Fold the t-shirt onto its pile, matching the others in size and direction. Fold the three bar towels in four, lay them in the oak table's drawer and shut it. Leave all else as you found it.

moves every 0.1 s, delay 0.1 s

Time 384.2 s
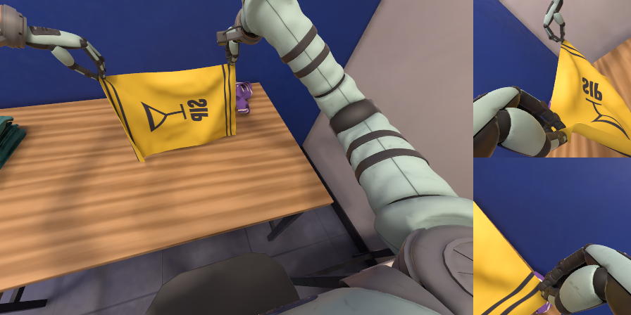C553 R498552370493598520467479592000t512541601i518545604m504547603e567555316 L416552346516598513425521437000t514464603i519454605m503454604e387547263 E485545

R501499499 L501499498503505502500
R501500498 L501499498504507503500
L501499498505509503500
R501499499499500499500 L501499499505509503500
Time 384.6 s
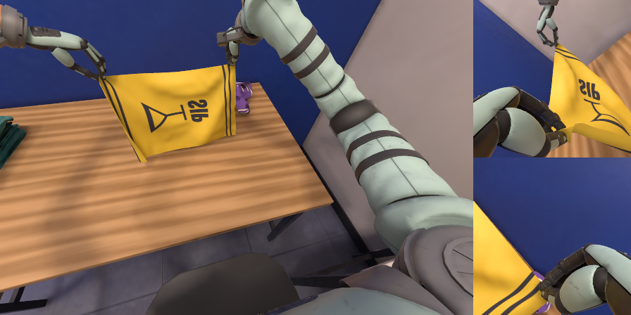C553 R498552370493598520467479592000t512541601i518545604m504547603e567555316 L416552346514597518418522447000t514464603i519454605m503454604e388547264 E485545

R501500499 L501500498505510503500
L501500498505511503500
L501500498506511504500
R501499499 L501499498506512504500
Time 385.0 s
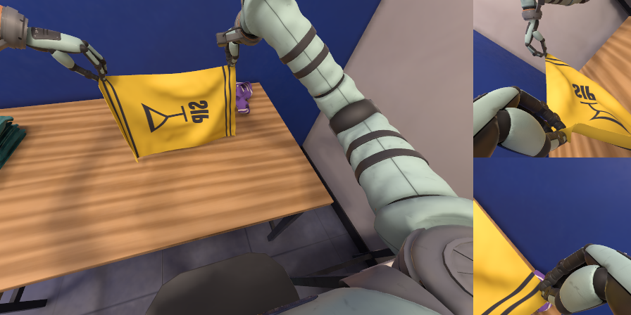C553 R498553370494598519466480592000t512541601i518545604m504547603e567555316 L416553346513596523410521463000t514463603i519454605m503454604e389548265 E485545

R501500498 L501500498506512504500
R501500498499500500500 L501500498507512504500
R501500499 L501500498507513504500
L501500498506513504500
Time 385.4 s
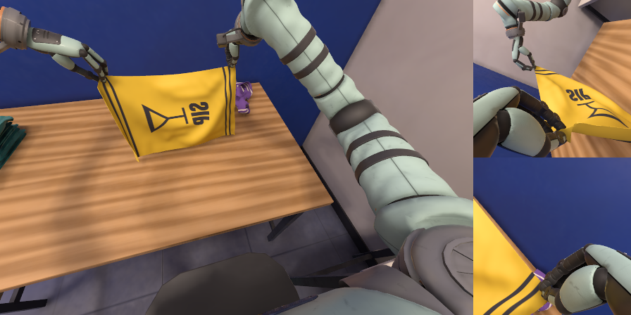C553 R499553370494598518466481592000t512541601i518545604m504547603e567555316 L416554346512594531403518483000t514463603i519454605m503455604e391548267 E485545

R501500498 L500500498506513505500
R501500498 L500500498507513505500
L501500498507512504500
R501499499499500500500 L501500497506512504500
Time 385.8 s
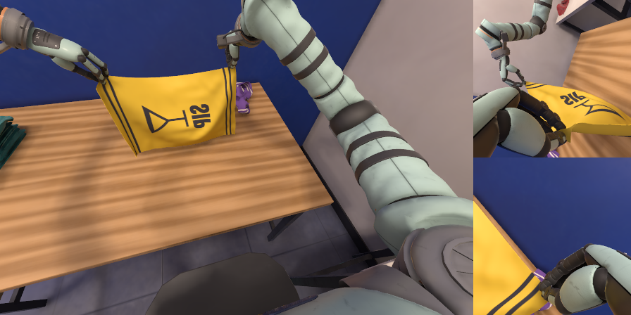C553 R499554370494598518466481592000t512541601i518545604m504547603e567556316 L416554346513592538401512504000t514463603i519454605m503455604e393547269 E485545

R501500499 L500499497506511504500
L500499498506511503500
R501500498 L501500498505510503500
L501500498505509504500
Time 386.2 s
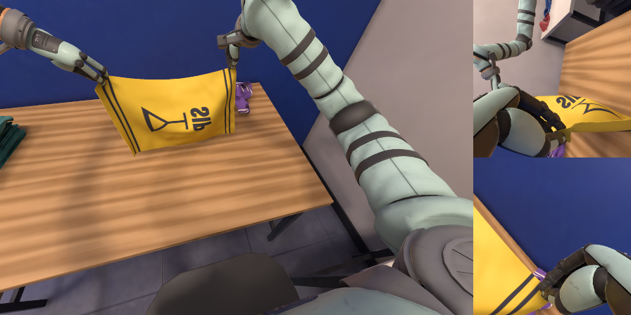C553 R499555370494598517466482592000t512541601i518545604m504547603e567556316 L416555346515589543403506521000t513463603i519454605m503455604e395547270 E485545

L501499498504509503500
L501499498504508503500
R500499498 L500500498503506502500
L500499498502503501500
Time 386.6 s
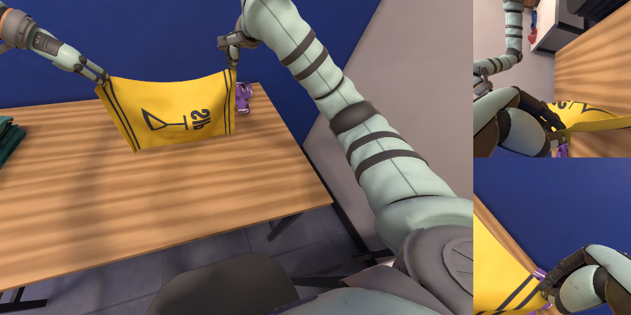C553 R499555370494598517467482592000t512541601i518545604m504547603e567556316 L416555346517587547406501533000t513463603i519454605m503455604e396546271 E485545

hold
R501498499
hold
hold
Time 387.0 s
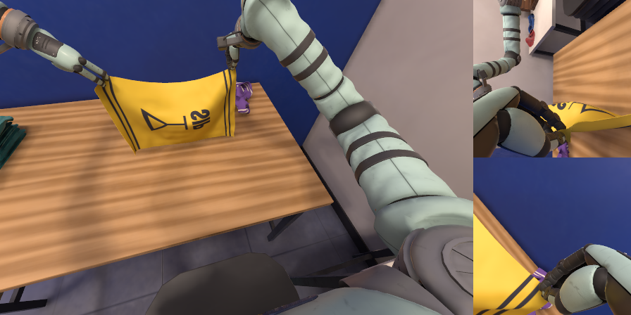C553 R499555370494598517466482592000t512541601i518545604m504547603e567556316 L416555346517586547406500534000t513463603i519454605m503455604e396546271 E485545

hold
hold
L502498498
hold
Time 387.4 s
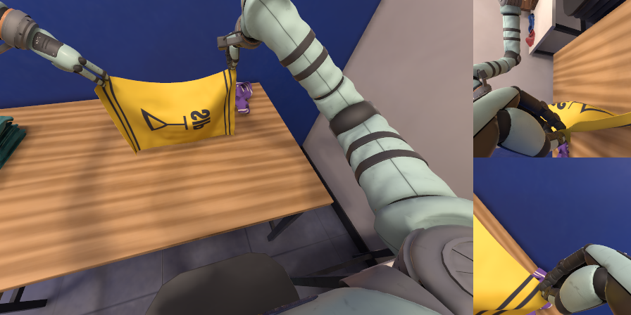C553 R499555370494598517466482592000t512541601i518545604m504547603e567556316 L416555346517587547406500534000t513463603i519454605m503455604e396546271 E485545

hold
hold
hold
hold
